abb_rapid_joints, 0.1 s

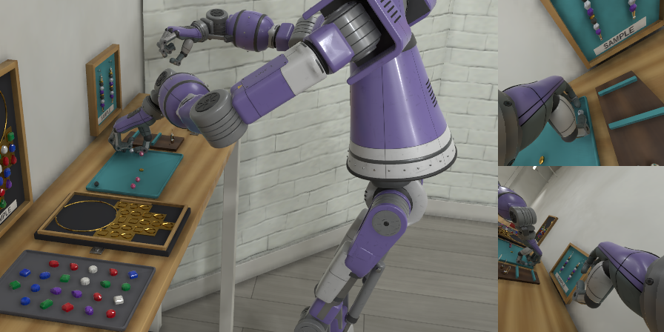R joints 62 27 -27 52 113 -67 -80, 614 -134 155, 26 62 -74, 30 68 67, 8, tips 17 31 106, 18 64 108, 6 43 74, -10 40 66. L joints 61 33 -66 88 19 -76 76, 556 168 0, 3 1 -100, -92 -38 -3, 8, tips 18 -31 106, 18 -64 107, 6 -44 74, -10 -40 66. Torso joints 519. Base. Camera -265 1495 729, 32 -84 -44, -93 -37 4
T_ROB_R: MoveAbsJ [62.3,27.0,-26.5,51.8,113.0,-66.5,-79.6], vmax, fine, tool0;
T_ROB_R: g_MoveTo 7.8;
T_ROB_R: Set_thumb [17.4,30.8,106.2];
T_ROB_R: Set_index [17.8,63.9,108.0];
T_ROB_R: Set_middle [6.2,43.2,74.3];
T_ROB_R: Set_ring [-10.0,40.3,66.0];
T_ROB_L: MoveAbsJ [61.2,32.6,-66.1,87.7,18.8,-76.0,76.3], vmax, fine, tool0;
T_ROB_L: g_MoveTo 8.1;
T_ROB_L: Set_thumb [17.9,-30.6,106.2];
T_ROB_L: Set_index [17.9,-63.7,107.5];
T_ROB_L: Set_middle [6.0,-43.7,73.8];
T_ROB_L: Set_ring [-9.7,-40.5,65.5];
Set_torso [518.8];
Set_base [0.0,0.0,0.0];

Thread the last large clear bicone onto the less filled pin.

T_ROB_R: MoveAbsJ [62.4,27.0,-26.5,51.7,113.0,-66.6,-79.5], vmax, fine, tool0;
T_ROB_R: g_MoveTo 8.0;
T_ROB_R: Set_thumb [17.4,30.0,105.9];
T_ROB_R: Set_index [17.7,63.8,108.0];
T_ROB_R: Set_middle [6.1,43.3,74.5];
T_ROB_R: Set_ring [-9.9,40.1,66.6];
T_ROB_L: MoveAbsJ [61.3,32.6,-66.1,87.4,19.1,-75.9,76.1], vmax, fine, tool0;
T_ROB_L: g_MoveTo 4.6;
T_ROB_L: Set_thumb [17.9,-34.6,106.2];
T_ROB_L: Set_index [17.9,-59.7,107.5];
T_ROB_L: Set_middle [6.0,-43.9,74.0];
T_ROB_L: Set_ring [-9.7,-40.4,65.3];
